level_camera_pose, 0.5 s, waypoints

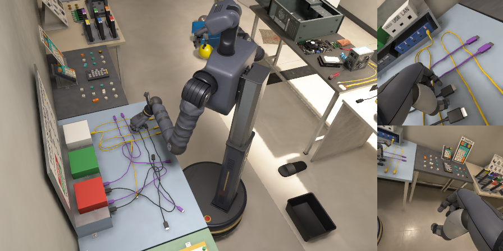R 129 1128 1696, -1 98 -20, -100 0 7, 16, tips 15 25 125, 15 69 126, 7 43 74, -10 40 66, -22 39 60. L -225 1403 1246, -3 100 7, 91 0 42, 18, tips 15 -24 124, 15 -71 125, 6 -43 74, -10 -40 66, -22 -40 59. Base. Camera 1423, 4 74 67, 100 -5 0
R532782674499598480400500507016t500500500i500500500m500500500r500500500l500500500 L444851561497600507591500542018t500500500i500500500m500500500r500500500l500500500 B500500500

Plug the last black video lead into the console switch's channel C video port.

R532782674499598480400500507015t500501500l500500499 L444853561497600506591500542015t500496500i500504500l500500499
